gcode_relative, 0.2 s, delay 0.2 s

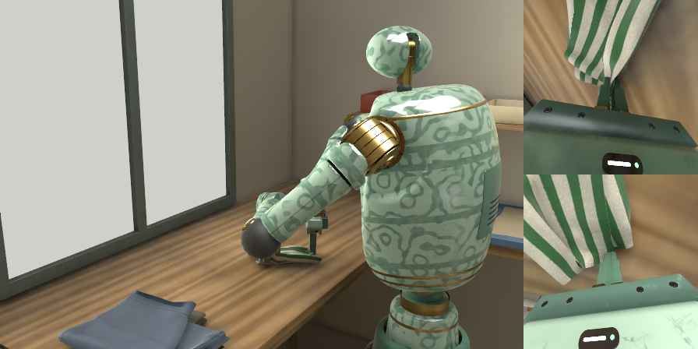R 391 -113 14, 1 1 -100, 51 -86 0, 0. L 465 45 31, 30 -32 -90, -63 65 -43, 4. Base. Camera -359 1367 685, 52 -82 -25, -84 -53 -1

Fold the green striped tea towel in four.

T1 G91 G1 X6.8 Y-8.9 Z0.0 A-0.5 B0.1 C0.9 S0.0
T2 G91 G1 X0.0 Y0.0 Z0.0 A0.0 B0.0 C0.0 S0.0
